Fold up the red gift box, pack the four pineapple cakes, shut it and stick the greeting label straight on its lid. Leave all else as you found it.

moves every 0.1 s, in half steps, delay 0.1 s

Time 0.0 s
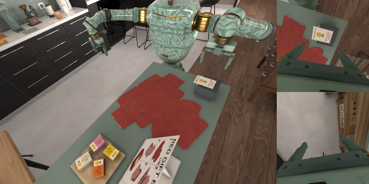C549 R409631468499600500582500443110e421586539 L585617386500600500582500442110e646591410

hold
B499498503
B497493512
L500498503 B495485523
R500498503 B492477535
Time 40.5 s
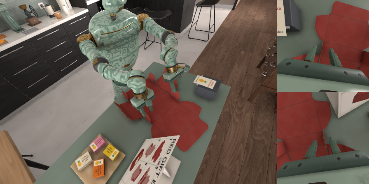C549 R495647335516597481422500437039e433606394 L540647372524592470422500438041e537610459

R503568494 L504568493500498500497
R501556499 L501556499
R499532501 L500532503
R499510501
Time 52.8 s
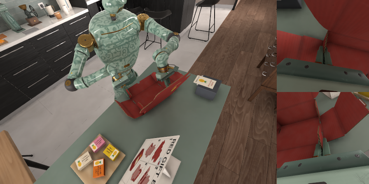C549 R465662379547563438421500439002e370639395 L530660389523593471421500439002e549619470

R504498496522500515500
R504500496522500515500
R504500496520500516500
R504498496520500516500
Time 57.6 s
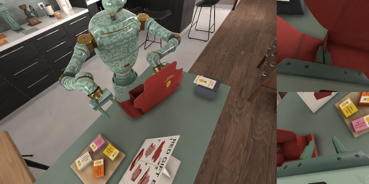C549 R449643332542587475422520440056e373625388 L529662392538578450421500439002e552625476

R513578512505502494500
R535560527511502485500
R547534538516500477500 L500500500
R551514542520500472500
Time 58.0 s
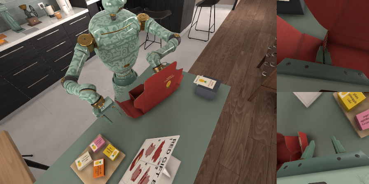C549 R451656334546586478423526442056e372631390 L529662392538578450421500439002e552625475

R553502540523500469503
R550496538524500468500
R548492536524500468500
R548490539523500469500
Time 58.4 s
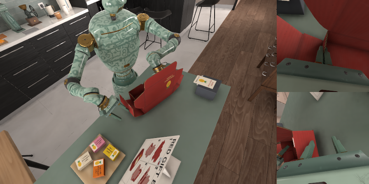C549 R463657343566575493433554449058e374637393 L529662392538578451421500439002e552625475

R550486540520500472500
R554484542518498478500
R558484546510498490500
R558482546499498501500
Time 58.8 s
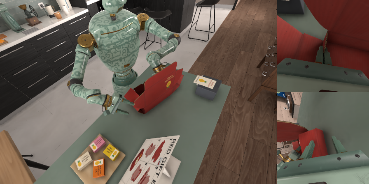C549 R473654351579562503445572458059e377641394 L529663392538578451421500439002e552625475

R555482543489498515500
R545484536483498525500
R535492527479500529500
R520502516477500531500
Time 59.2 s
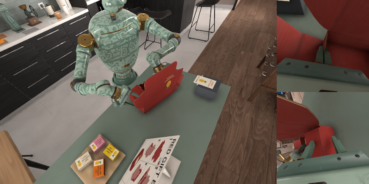C549 R484650359571570497437561452059e385637391 L529662392538578451421500439002e552625475

R512508511476500532500
R506512505476500532500
R504514504476500532500
R503516503476498532500
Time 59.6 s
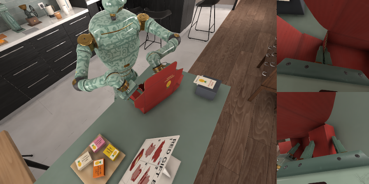C549 R486652361554583483426537444059e392632388 L529662392538578451421500439002e552625475

R501520499479498529497
R498524493481500526500
R495528487484500523500
R489530485485500519497
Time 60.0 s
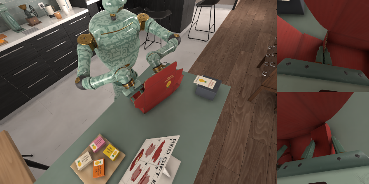C549 R486656361538588472422515440056e397630387 L529662392538578451421500439002e552625475

R484530482489500515500
R479526478492500509497
R484520482495500506500
R493518493497500503497
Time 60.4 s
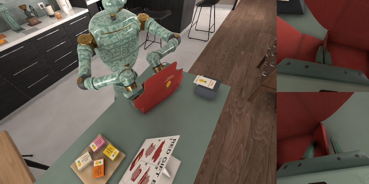C549 R483662356529589464421501439050e398631388 L528662392538578450421499439002e552625475

R501522501
R507524507500502500497
R507516507
R503506503500500500497
